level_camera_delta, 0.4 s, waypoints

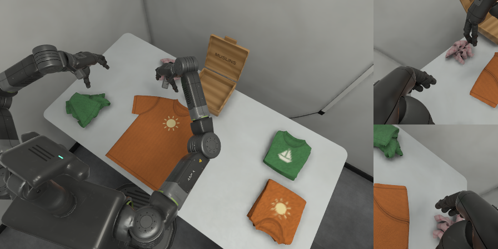R -98 887 599, 0 100 0, -77 0 64, 96, tips 15 -8 124, 21 102 125, 4 104 125, -12 104 122, -28 102 103. L -367 759 553, 0 100 0, -53 0 -85, 95, tips 15 7 124, 21 -102 125, 4 -103 125, -12 -103 122, -28 -102 103. Base. Camera 1072, -1 91 41, 100 1 0

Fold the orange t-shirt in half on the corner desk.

R497519501500499500489t500506502i500496501m500498500r500496500l500497502 L503539453499533500489t500494501i500504501m500503500r500503500l500502502 B500500500
